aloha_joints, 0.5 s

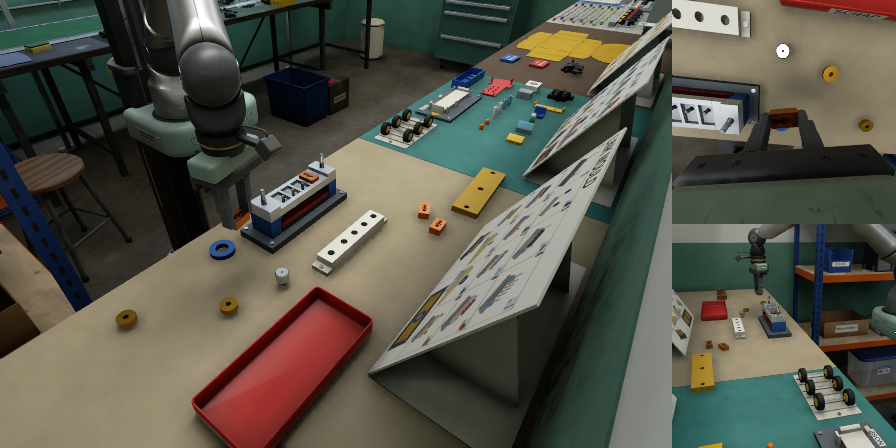R joints 19 43 -13 75 10 63 -44, 597 -277 122, 0 0 -100, 19 -98 0, 35. Torso joints 474. Camera 1042 -588 516, -48 62 -63, 79 61 0
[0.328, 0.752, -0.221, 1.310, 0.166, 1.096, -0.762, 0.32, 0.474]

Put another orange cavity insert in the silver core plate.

[0.307, 0.578, -0.062, 1.494, 0.038, 1.073, -1.252, 0.23, 0.474]
